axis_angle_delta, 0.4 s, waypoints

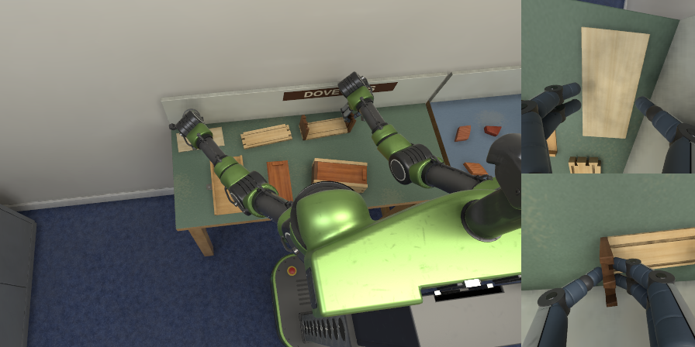R 641 -109 915, 0 7 -100, -7 100 7, 7, tips 0 -13 144, 12 12 147, -12 12 147. L 640 506 881, 0 0 -100, 100 6 0, 67, tips 0 43 143, 12 -41 143, -12 -41 144. Base. Camera -71 389 2256, 36 -8 -93, -13 -99 3

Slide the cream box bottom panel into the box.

right position: -0.1 0.1 0.0; gripper: 2.7; thumb: 0.0 -1.4 0.1; index: 0.0 1.3 0.0; middle: 0.0 1.3 0.0
left position: 0.1 0.0 -1.7; rotation: -0.16 0.98 -0.14 0.2; gripper: 6.7; thumb: 0.0 0.0 -0.1; index: 0.0 0.0 0.0; middle: 0.0 0.0 0.0
base: 0.0 0.0 0.0
